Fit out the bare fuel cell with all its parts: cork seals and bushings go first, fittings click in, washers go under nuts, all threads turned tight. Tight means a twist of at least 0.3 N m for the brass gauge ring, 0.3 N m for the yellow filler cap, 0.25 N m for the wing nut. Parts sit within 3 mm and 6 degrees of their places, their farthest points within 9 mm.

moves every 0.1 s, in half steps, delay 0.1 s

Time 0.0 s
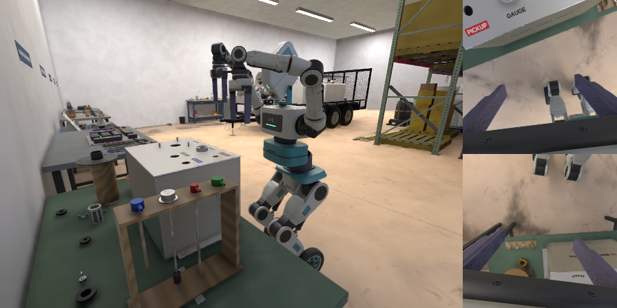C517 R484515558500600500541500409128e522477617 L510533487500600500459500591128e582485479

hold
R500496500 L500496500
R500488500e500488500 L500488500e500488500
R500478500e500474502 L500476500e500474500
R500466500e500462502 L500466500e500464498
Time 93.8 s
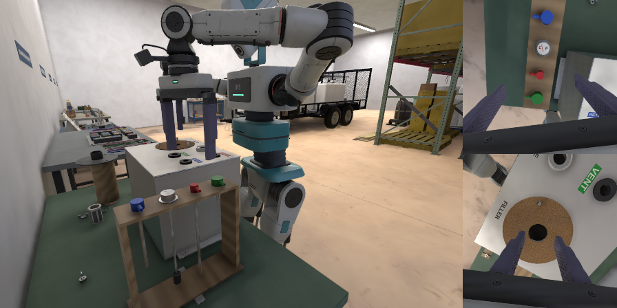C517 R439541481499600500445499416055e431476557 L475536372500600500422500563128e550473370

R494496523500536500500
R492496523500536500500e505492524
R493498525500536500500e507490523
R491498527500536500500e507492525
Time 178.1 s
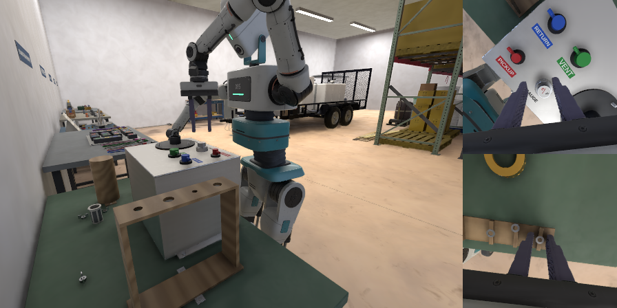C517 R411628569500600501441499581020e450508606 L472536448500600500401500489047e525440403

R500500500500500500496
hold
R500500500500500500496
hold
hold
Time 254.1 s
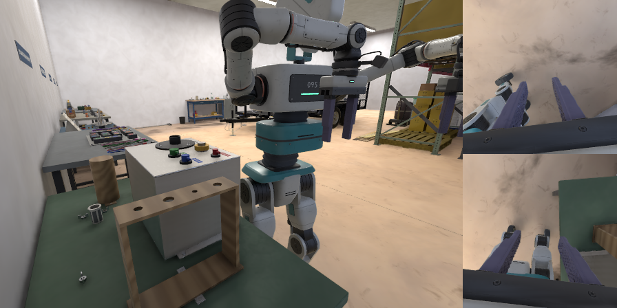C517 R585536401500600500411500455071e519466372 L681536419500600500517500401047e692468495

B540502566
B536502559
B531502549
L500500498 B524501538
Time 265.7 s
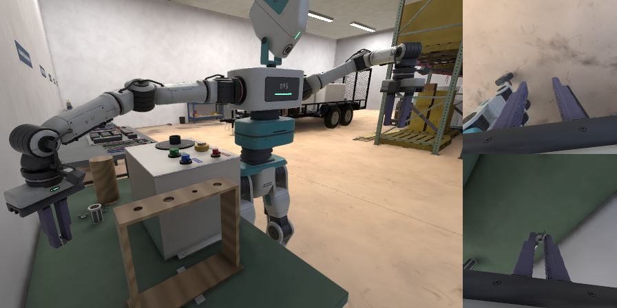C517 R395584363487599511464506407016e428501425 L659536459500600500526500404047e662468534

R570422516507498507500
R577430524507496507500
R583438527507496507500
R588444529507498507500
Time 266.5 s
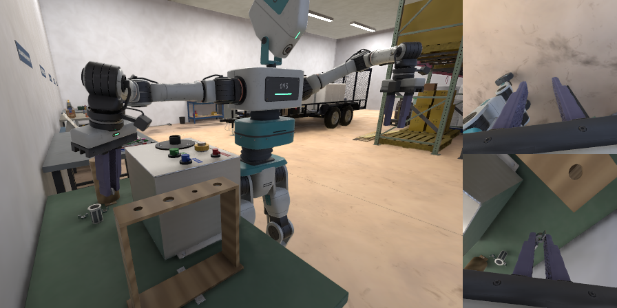C517 R429557372478596516465508406016e423500433 L660536459500600500526500404047e662468534

R606472516500500498500
R610478514498502496500
R610482514497502494500
R606484512497502494500
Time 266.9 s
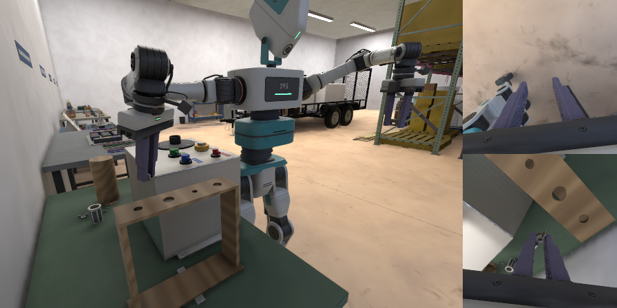C517 R452551376479597514465506407016e427499427 L660536459500600500526500404047e662468534

R578488510497502494500
R549494507
R535496504500500496500
R535496504500500498500
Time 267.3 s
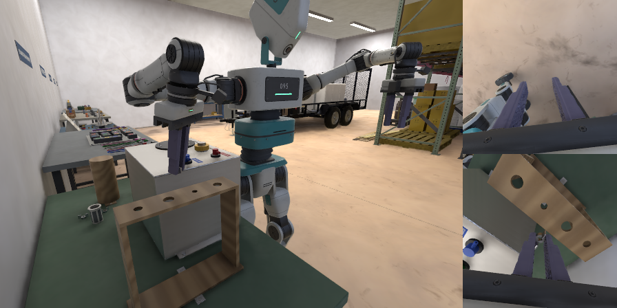C517 R467548378482597513464505407016e430499423 L659536459500600500526500404047e662468535

R533496504498500498500
R533494504
R547490509498502498500
R576482516498502496500
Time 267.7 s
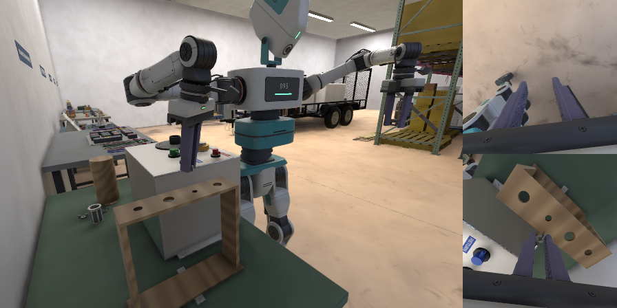C517 R474547379483598512464505407016e432498419 L659536459500600500526500404047e662468535

R595474524496500498500e538482460 Le500502500
R598470533e546472457
R589464540496498500500e546470461
R577466546498498502500e543466467
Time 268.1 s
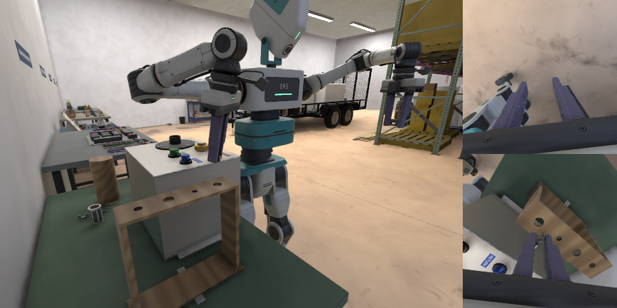C517 R494541385483598509464502407016e442494410 L660536459500600500527500404047e662468535

R561468544500498502500e539466474
R542476534500498502500e530472483
R523486522
R509494509
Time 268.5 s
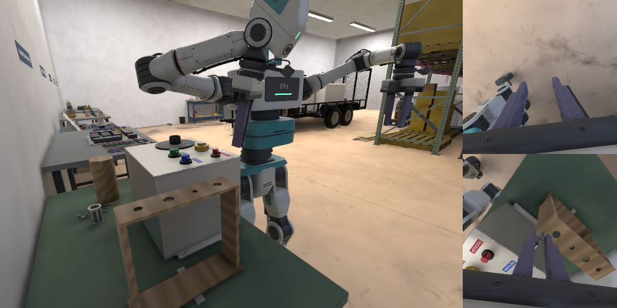C517 R506535393481598507465500406016e448488406 L660536459500600500526500404047e662468534

hold
hold
hold
B497500499
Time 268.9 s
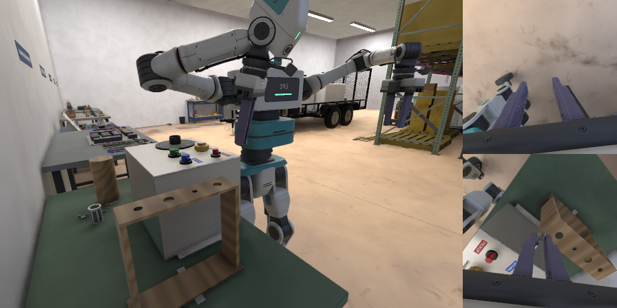C517 R506535394481598507465500406016e449487406 L660536459500600500526500404047e662468535

B489500497
B478500494
B466500491
B456500489
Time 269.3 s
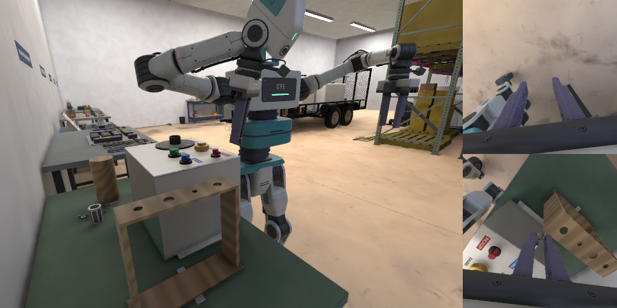C517 R500535401481598508464500407016e442488415 L654536464500600500525500403047e657468539

B447501487
B441501485
B437501483
B436501483
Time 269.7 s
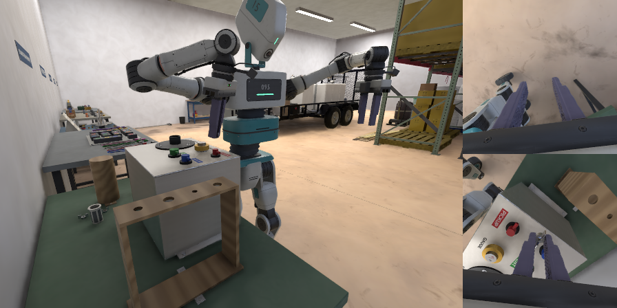C517 R481535424482598508460500409016e424488440 L638536480500600500521500402047e645468555

B436501483
B438501484
B442501485
B449501487
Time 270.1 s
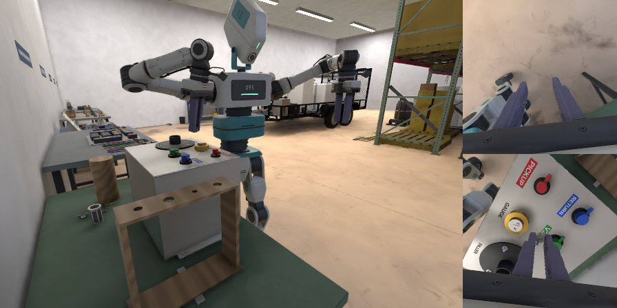C517 R462534450482598509455500411016e406488469 L621536498500600500516500401047e632468572

R500500498500500502500 B458501489
B468500491
B479500494
R502502498 B491500497
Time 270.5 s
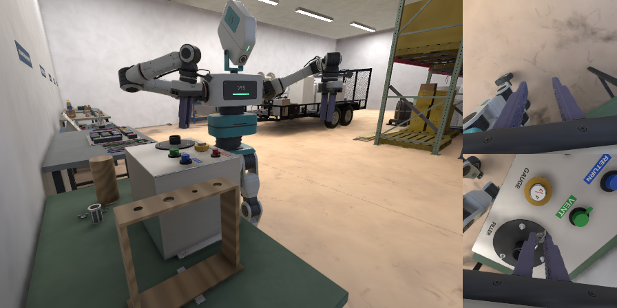C517 R451534464482598509453500412016e396487484 L612536508500600499513499401047e625468582

hold
hold
hold
hold
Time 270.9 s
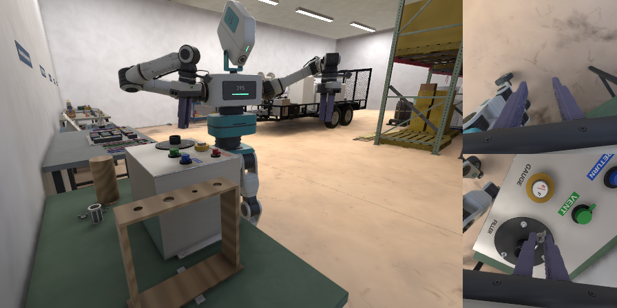C517 R452535464481598510452500412016e396487485 L612536508500600500513500401047e625468582

hold
hold
hold
B498500493
B495500479
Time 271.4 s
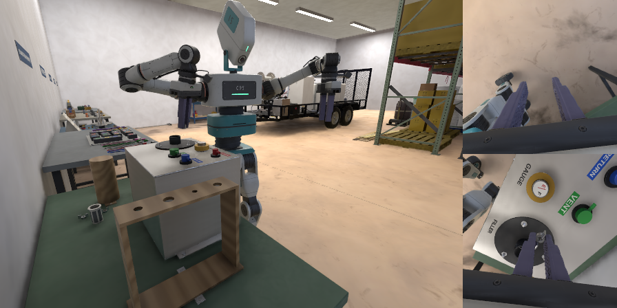C517 R451535465482598510452500412016e395487486 L612536508500600500513500401047e625468582

R498500500 B490500462
R496500502 L496498498 B486501447
R496500502 B484501438
B483501434
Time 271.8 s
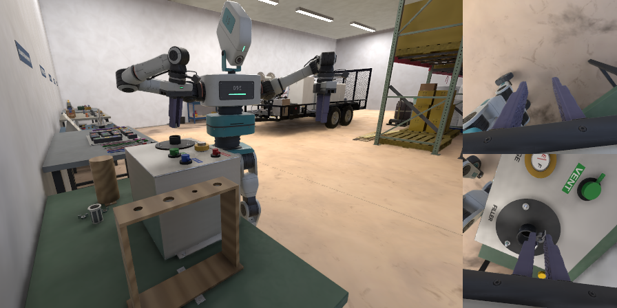C517 R435535476483598512442500419016e381488507 L600536498500600500500500400047e622468567

R500500500 B484501436
B486501444
B489501456
B493500471
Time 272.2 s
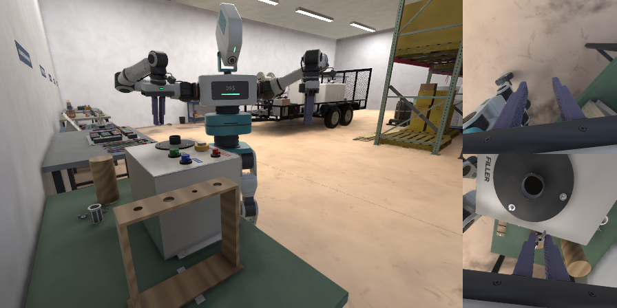C517 R415535495486598515428500431016e367488533 L581536487500600500482500402047e616468552

R502500498 B497500488
R504500496 L504502500
R504500498
hold
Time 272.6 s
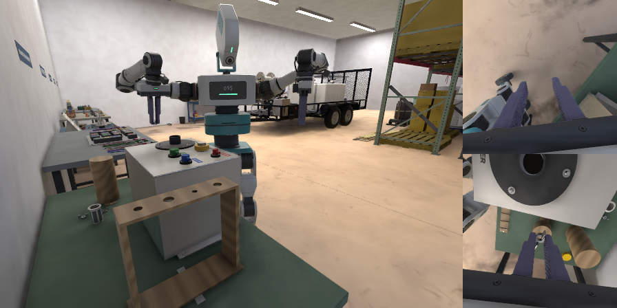C517 R412535498486598515425500433016e367487536 L578536485500600500478500402047e615468550

hold
hold
hold
L500500500
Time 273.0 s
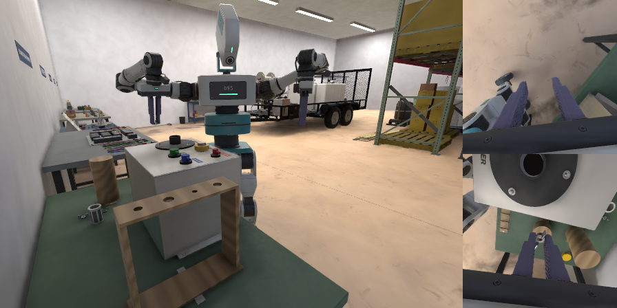C517 R412535499486598515425500433016e366487536 L578536485500600500478500402047e615468550

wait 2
R515498492500496500500
R532498482500490500500
R557496470500482500500e533466456
R576496459500474498500e550448446
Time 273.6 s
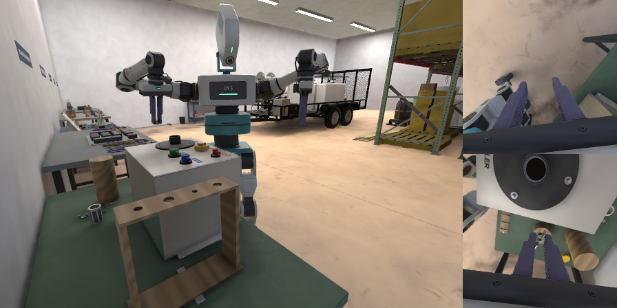C517 R416534496485598515429500430016e371484530 L578536485500600500478500402047e615468550

R587496454498470498500e562448441
R593502451498468498500
R593512447498468498500
R587524448500468500500
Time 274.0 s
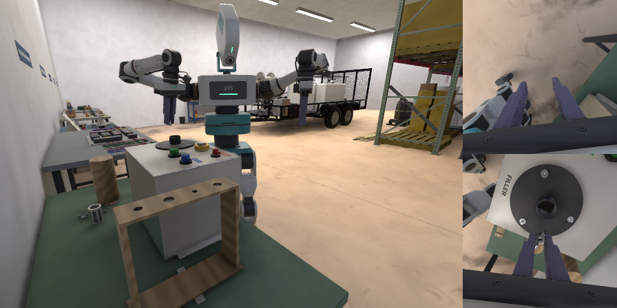C517 R436534486482598511447500415016e386476516 L578536485500600500478500402047e615468550

R573544454500468500500
R558558461498472498500
R537554472498478498500
R520540482500486500500
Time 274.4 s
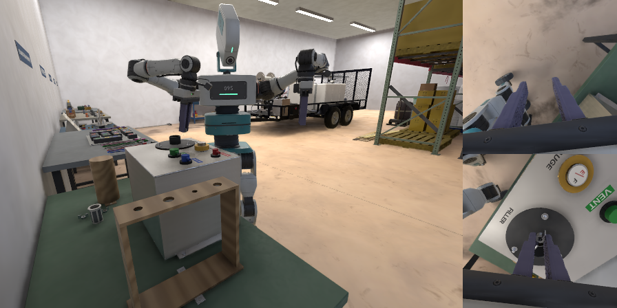C517 R451544477480598507467500406016e398479507 L578536485500600500478500402047e615468550

R507520491500494500500
hold
hold
R500500500
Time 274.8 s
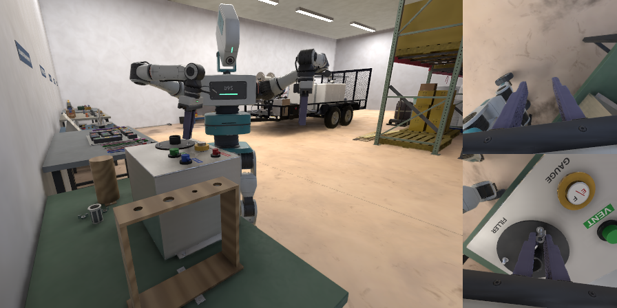C517 R452548475480598506471500404016e399480506 L578536485500600500478500402047e615468550

hold
R502508500
R502514500
R500518500
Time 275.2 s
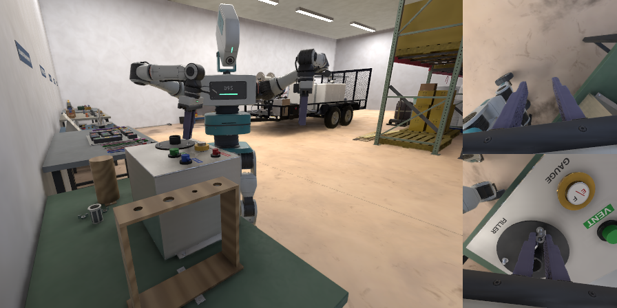C517 R452549475480598506471500404016e399481506 L578536485500600500478500402047e615468550

R500518500
R500518500e500500500
R500514500
R500508500
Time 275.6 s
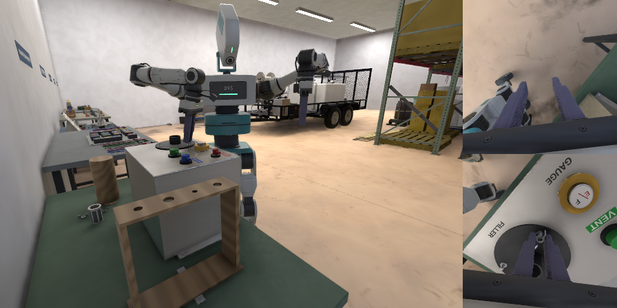C517 R453553475480598506471500404016e400481505 L578536485500600500478500402047e615468550

R500506500500500498500
hold
hold
R500506500500500500529
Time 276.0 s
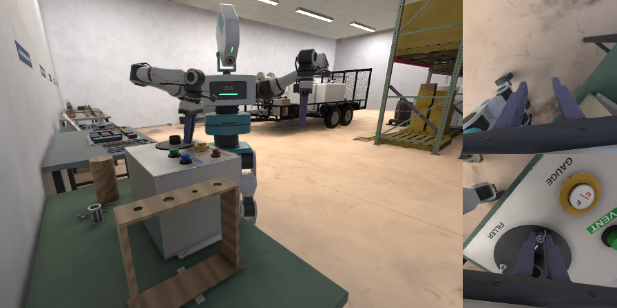C517 R453553475480598506471500404016e399481505 L578536485500600500478500402047e615468550

hold
hold
hold
hold
R500498500
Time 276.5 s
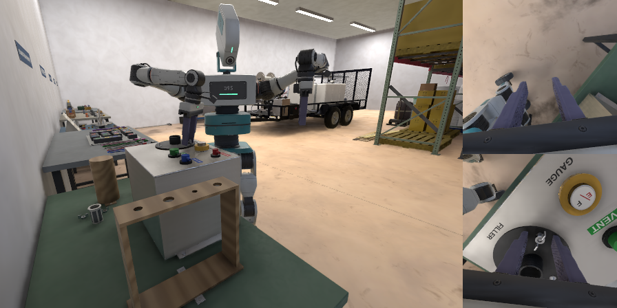C517 R453554475480598506471500404045e399482505 L578536485500600500478500402047e615468550

R500498500500496498500
R500498500500492496500
R500496498499486492500
R502494498501478488500
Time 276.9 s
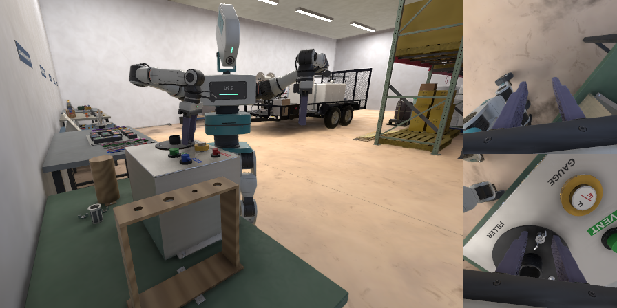C517 R453553475483598505477501403045e397482506 L578536485500600500478500402047e615468550

R502494500500472486500
R502492500500470486500
R502492500498468486500
R502494500496470486500
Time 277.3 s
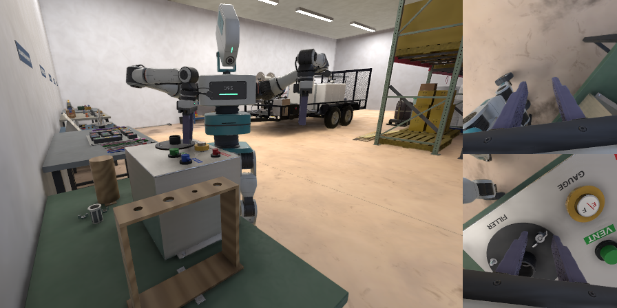C517 R453551475493600502499502400045e392483509 L578536485500600500478500402047e615468550

R502494500497474488500
R502496500499482490500
R500498500499478494500
R500500500500462498500
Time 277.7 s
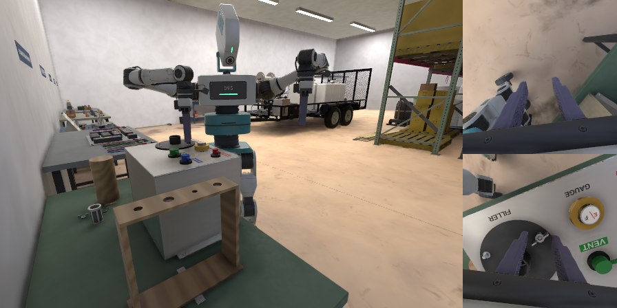C517 R453550475500600500517500401045e388485512 L578536485500600500478500402047e615468550

R500500500500440500500
R500500500500418502500e504500498
R500500500500406500500
R502500500500402500500
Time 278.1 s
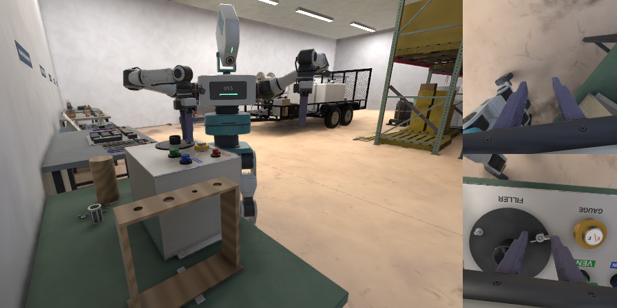C517 R453550475500600500568500426045e388486512 L578536485500600500478500402047e615468550

R500500500500400500500
R500500500500400502500
R500500500500402500500e500500500
R500500500500402500500
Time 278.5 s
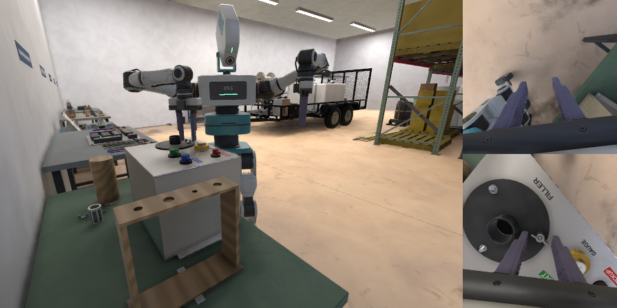C517 R453550475500600500600500492045e388487511 L578536485500600500478500402047e615468550

R498500500500400500500
R500500500500400500500
R500500500500410500500
R500500500500428502500
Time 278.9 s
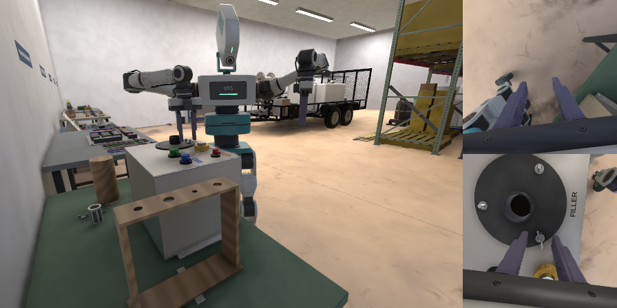C517 R453550475500600500580500560045e388489511 L578536485500600500478500402047e615468550

R500500500500454502500
R500500500500480500500
R500500500
hold
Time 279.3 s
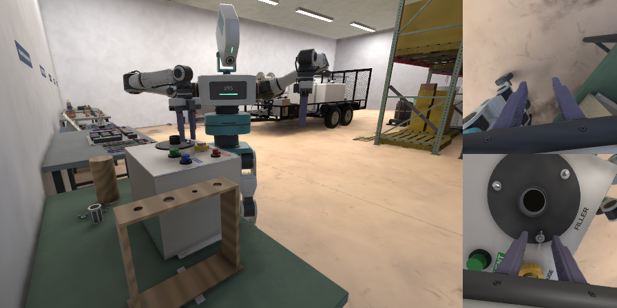C517 R453550475500600500566500575045e388490511 L578536485500600500478500402047e615468550

R500500500500500500460
R500500500500500500460
R500500500500500500460
Re498494502
R500500500500500500476
hold
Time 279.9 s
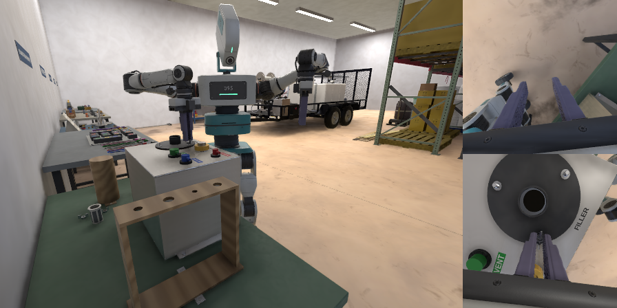C517 R453550475500600500566500575003e388489511 L578536485500600500478500402047e615468550

R500500500500514500500
R500500500500538500500
R500500500500566500500
R500500500500590500500
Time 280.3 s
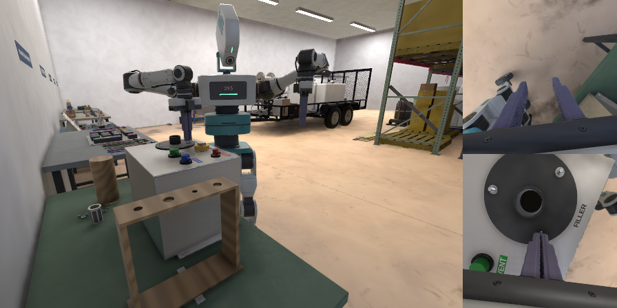C517 R453550475500600500579500561002e388489511 L578536485500600500478500402047e615468550

R500500500500604500500e500488502
R500500500500608500500
R500500500500608500500
R500500500500608500500
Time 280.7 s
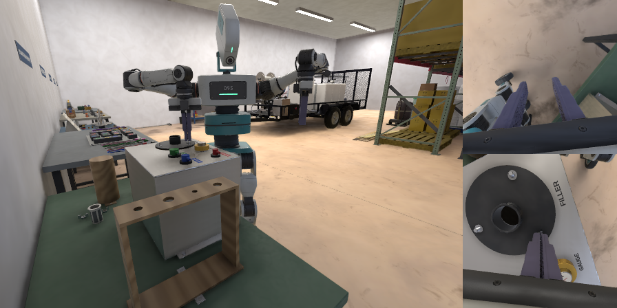C517 R453550475500600500599500489002e388487511 L578536485500600500478500402047e615468550

R500500500500608500500
R500500500500608500500e502486502
R500500500500610500500
R498500500500610500500
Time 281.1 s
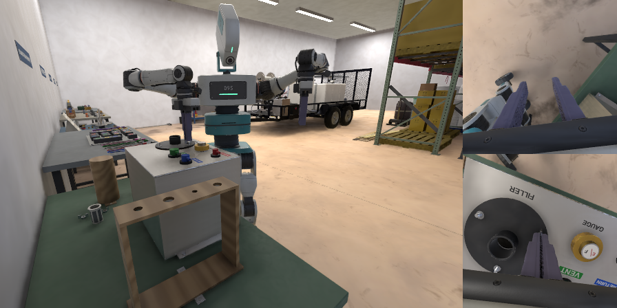C517 R453551475500600500560500420002e388485512 L578536485500600500478500402047e615468550

R498500500500608500500
R498500500500608500500
R500500500500608500500e502488502
R500500500500610500500
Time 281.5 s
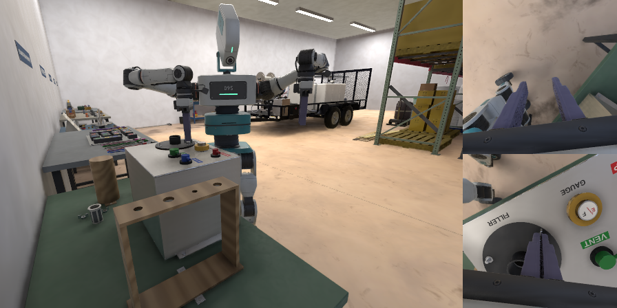C517 R453551475500600500483500401002e388484512 L578536485500600500478500402047e615468550

R498500500500610500500
R498500500500608500500
R498500500500608500500e504486502
R500500500500608500500
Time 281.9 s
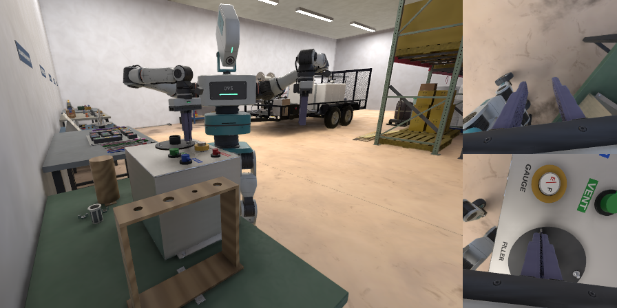C517 R453551475500600500417500445002e388482512 L578536485500600500478500402047e615468550

R500500500500610500500
R500500500500610500500
R500500500500608500500
R500500500500608500500e502484504
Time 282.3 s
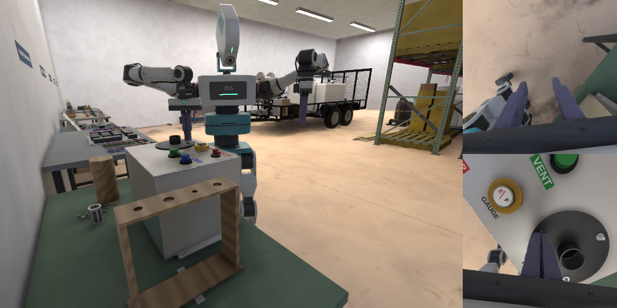C517 R453551475500600500403500523002e388480513 L578536485500600500478500402047e615468550

R500500500500608500500
R500500500500608500500
R500500500500608500500
R500500500500610500500
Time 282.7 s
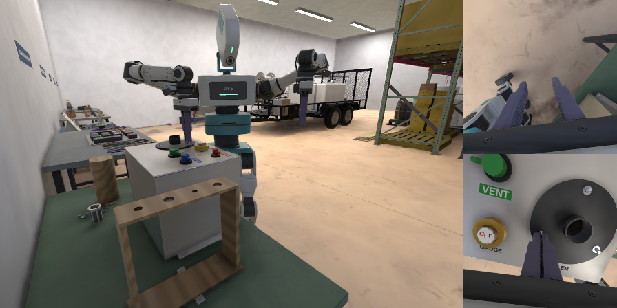C517 R453551475500600500450500587002e389478513 L578536485500600500478500402047e615468550

R500500500500598500500e502484504
R500500500500578500500
R500500500500552500500
hold
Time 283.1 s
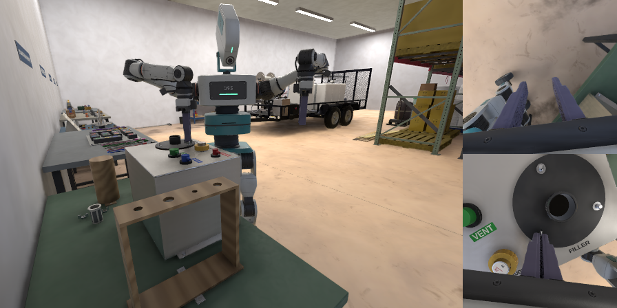C517 R453551475500600500514500599002e390475514 L578536485500600500478500402047e615468550

R500500500500506500500
hold
hold
R500500500500498500540
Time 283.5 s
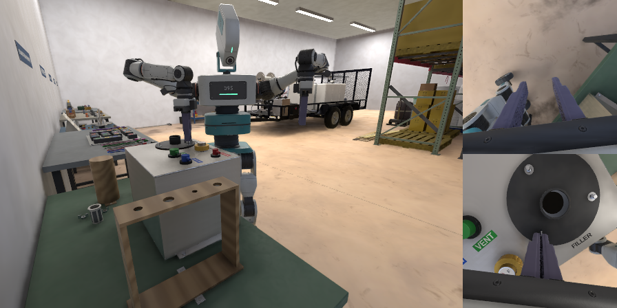C517 R453551475500600500519500598002e390475514 L578536485500600500478500402047e615468550

R500500500500500500540
R500500500500500500540
R500500500500500500540
R500500500500500500532
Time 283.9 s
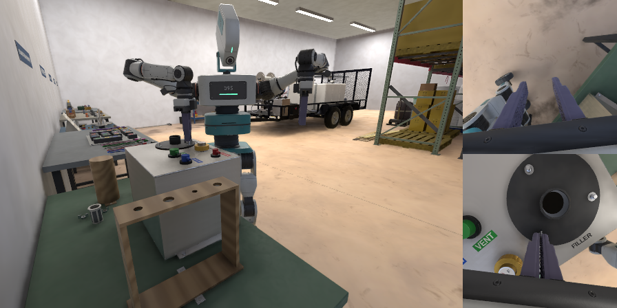C517 R453551475500600500519500598024e390475514 L578536485500600500478500402047e615468550

hold
hold
hold
R500500500500486500500
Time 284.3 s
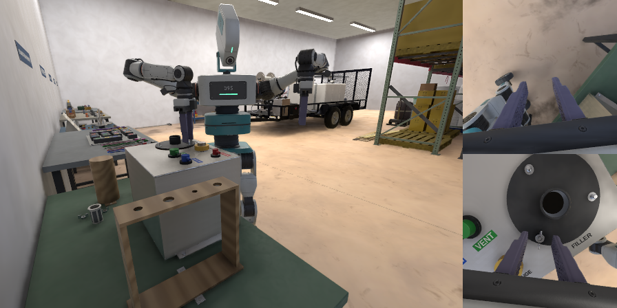C517 R453551475500600500519500598045e390475514 L578536485500600500478500402047e615468550

R500500500500462500500
R500500500500436500500
R500500500500410500500
R500500500500396500500
